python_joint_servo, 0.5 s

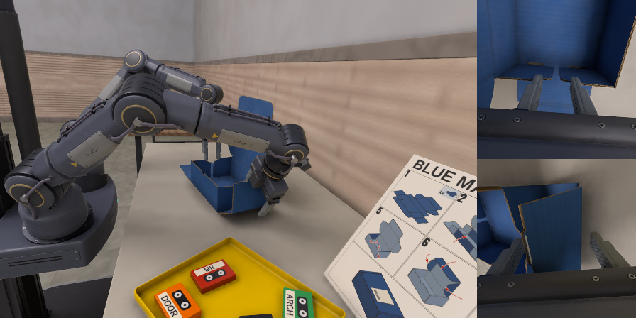R joints 18 46 8 55 5 87 -21, 575 -265 65, -9 54 -84, 15 -82 -55, 92. L joints -15 41 16 77 -26 71 -42, 515 24 90, 2 -9 -100, -98 -18 0, 39. Torso joints 380. Base. Camera 303 -879 397, 31 89 -32, 95 -31 6
right.servo_j([0.306, 0.806, 0.144, 0.955, 0.096, 1.522, -0.370])
right.gripper.move(0.092)
left.servo_j([-0.261, 0.712, 0.287, 1.347, -0.448, 1.243, -0.729])
left.gripper.move(0.039)
torso.move(0.380)
base.move(0.000, 0.000, 0.000)

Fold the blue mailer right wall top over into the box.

right.servo_j([0.376, 0.715, 0.252, 1.104, 0.316, 1.434, -0.355])
right.gripper.move(0.101)
left.servo_j([-0.258, 0.727, 0.283, 1.352, -0.451, 1.234, -0.728])
left.gripper.move(0.040)
